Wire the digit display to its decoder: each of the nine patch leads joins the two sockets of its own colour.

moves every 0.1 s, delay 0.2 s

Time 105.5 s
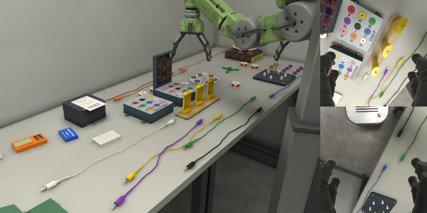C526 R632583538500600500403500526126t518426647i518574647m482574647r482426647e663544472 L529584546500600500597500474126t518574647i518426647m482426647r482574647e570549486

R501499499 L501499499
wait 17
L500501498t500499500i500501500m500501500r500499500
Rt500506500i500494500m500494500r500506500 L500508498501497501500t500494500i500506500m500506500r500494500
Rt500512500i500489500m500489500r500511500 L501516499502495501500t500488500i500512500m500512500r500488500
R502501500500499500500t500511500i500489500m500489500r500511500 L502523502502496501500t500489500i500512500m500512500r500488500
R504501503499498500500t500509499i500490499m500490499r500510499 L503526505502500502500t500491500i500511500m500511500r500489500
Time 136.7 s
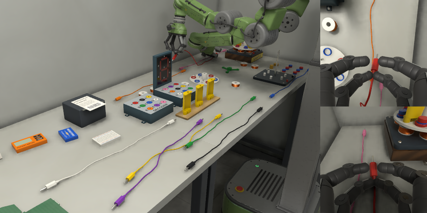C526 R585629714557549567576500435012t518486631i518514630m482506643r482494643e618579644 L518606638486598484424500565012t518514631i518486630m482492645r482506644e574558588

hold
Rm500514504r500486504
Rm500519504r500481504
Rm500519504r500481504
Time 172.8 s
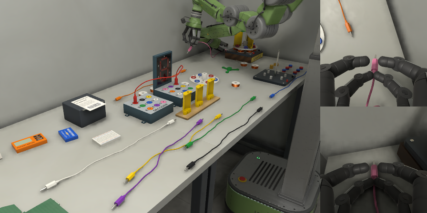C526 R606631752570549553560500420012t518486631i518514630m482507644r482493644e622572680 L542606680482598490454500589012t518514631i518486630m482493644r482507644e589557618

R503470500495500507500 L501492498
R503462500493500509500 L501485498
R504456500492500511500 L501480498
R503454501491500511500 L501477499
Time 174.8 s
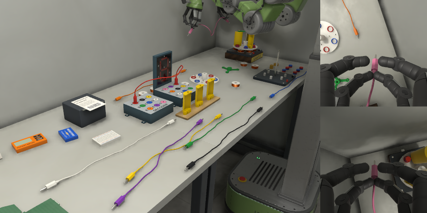C526 R607579754536589527561500420012t518486631i518514630m482507644r482493644e637545683 L542580680482598490454500589012t518514631i518486630m482493644r482507644e588542620

hold
B499504502
B494514509
B488528518
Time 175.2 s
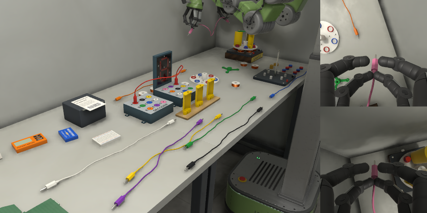C526 R607579754536589528561500420012t518486631i518514630m482507644r482493644e637545684 L542580680482598490454500589012t518514631i518486630m482493644r482507644e588542620

R499496492 B483540526
B479549531
B477554534
B477554535
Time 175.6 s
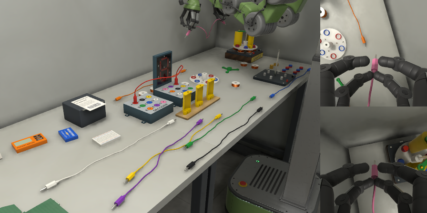C526 R595580737534589529565500424012t518486631i518514630m482507644r482493644e627545664 L534580659482598489449500586012t518514631i518486630m482493644r482507644e582542597

B479549532
B483540526
B488529519
B493516511
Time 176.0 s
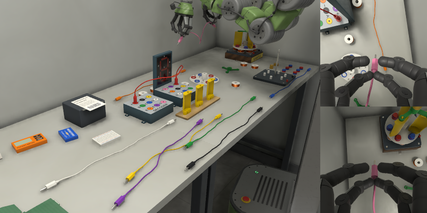C526 R577579706532589533572500430012t518486631i518514630m482507644r482493644e617545643 L523580624483598488442500581012t518514631i518486630m482493644r482507644e578542573

hold
hold
hold
L501499499
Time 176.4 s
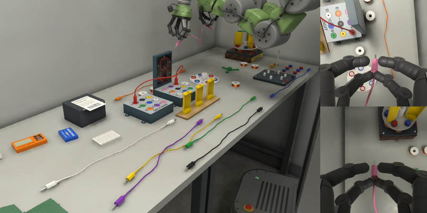C526 R571579695530589534574500433012t518486631i518514630m482507644r482493644e613545632 L520580610484598488439500579012t518514631i518486630m482493644r482507644e577542561

hold
hold
hold
hold
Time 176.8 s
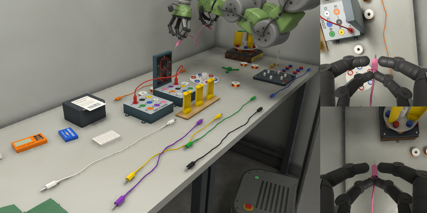C526 R571579697530589534574500433012t518486631i518514630m482507644r482493644e613545633 L521580612484598487439500579012t518514631i518486630m482493644r482507644e577542561

hold
hold
hold
hold
